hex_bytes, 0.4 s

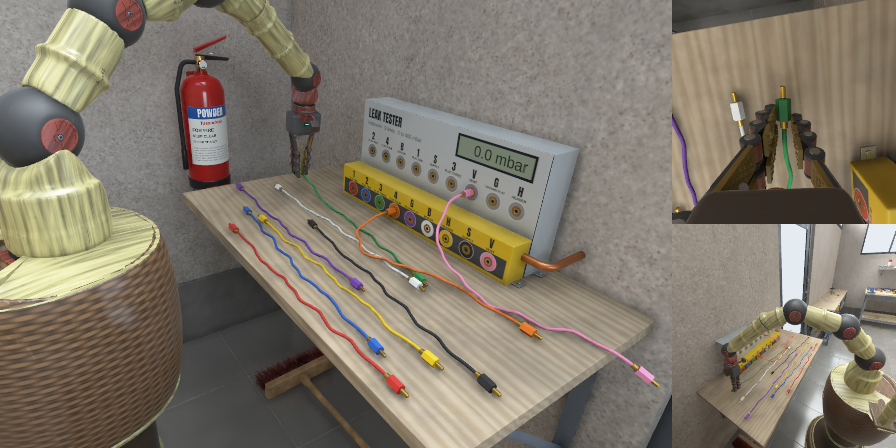R -90 462 1339, -5 99 11, 88 0 47, 16. Base. Camera 527, 2 43 90, 100 -4 0

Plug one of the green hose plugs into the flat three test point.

57488967D798813BA7FFC800800800
